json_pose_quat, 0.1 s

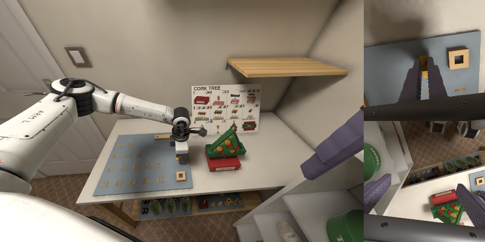R 310 -200 384, 0 0 -100, 0 100 0, 128. L 451 145 44, 0 0 -100, -91 -42 0, 12. Base. Head 20 41. Camera 149 29 569, 71 26 -66, 35 -94 0
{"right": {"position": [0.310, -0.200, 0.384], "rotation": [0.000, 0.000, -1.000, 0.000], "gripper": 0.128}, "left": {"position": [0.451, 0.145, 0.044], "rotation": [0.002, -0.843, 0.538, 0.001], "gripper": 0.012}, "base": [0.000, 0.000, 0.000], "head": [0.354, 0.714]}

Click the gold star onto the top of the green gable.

{"left": {"position": [0.451, 0.145, 0.052], "rotation": [0.002, -0.843, 0.538, 0.000], "gripper": 0.000}}
